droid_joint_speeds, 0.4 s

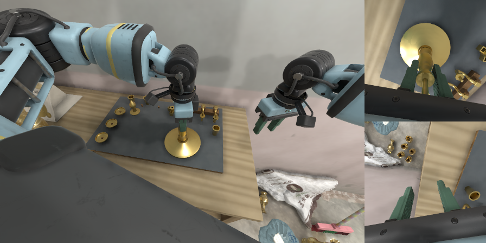R joints 120 22 -97 85 -83 86 -157, 542 -92 127, -1 0 -100, -63 78 0, 45. L joints 128 40 -103 116 -83 82 -167, 439 161 129, 0 0 -100, 87 49 0, 27. Torso joints 428. Base. Head 26 50. Camera 172 34 494, 58 28 -76, 43 -90 0

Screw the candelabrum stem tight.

[0.00, 0.00, 0.00, 0.00, 0.00, 0.00, 0.00, 0.59, 0.00, 0.00, 0.00, 0.01, 0.00, 0.00, 0.03, 0.62, 0.000, 0.000, 0.000, 0.000, 0.00, 0.00]
